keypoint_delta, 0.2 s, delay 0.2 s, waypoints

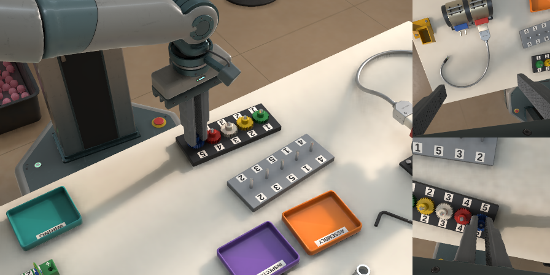R -38 729 687, 0 100 0, -81 0 -58, 13. L 324 461 810, 0 100 0, -90 0 -43, 128. Camera 769, -2 73 68, 100 3 0

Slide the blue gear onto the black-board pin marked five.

R499508501491500490512500505 L500500500500500499500500499
